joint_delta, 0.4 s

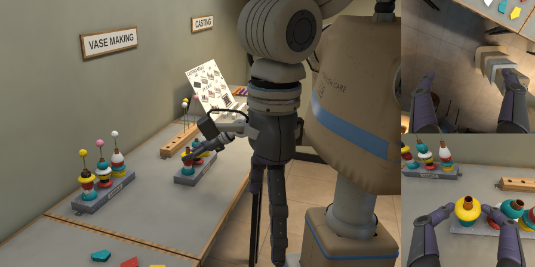R joints -13 -3 1 114 25 -43 82, 428 -376 105, 77 -30 -56, -37 -93 0, 49, tips 0 -34 146, 0 32 146. L joints -16 146 18 119 -51 41 -118, 323 368 371, 0 0 -100, 0 -100 0, 126, tips 0 75 146, 0 -74 147. Torso joints 614. Base. Camera 418 744 640, -3 -93 -38, -100 3 -1

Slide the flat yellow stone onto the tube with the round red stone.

R503499500514507486489509t500494500i500506500 B500500500
